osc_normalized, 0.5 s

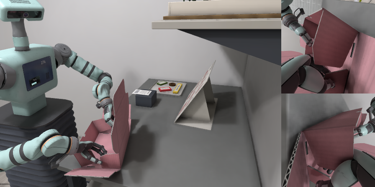R 512 -232 48, 81 0 -58, -6 99 -9, 25, tips 13 19 104, 18 56 105, 4 57 105. L 486 4 46, 61 13 -78, -13 99 6, 0, tips 10 -35 103, 17 -44 105, 2 -43 103. Base. Camera 842 -782 578, -26 88 -39, 96 27 -3

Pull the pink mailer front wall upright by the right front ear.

[0.056, 0.019, -0.083, 0.000, 0.000, 0.000, 0.43, 0.000, 0.000, 0.000, 0.000, 0.000, 0.000, 0.000, 0.000, 0.000, -0.002, 0.002, 0.001, 0.000, 0.000, 0.000, 1.00, 0.000, 0.000, 0.000, 0.000, 0.000, 0.000, 0.000, 0.000, 0.000, 0.000, 0.000, 0.000]
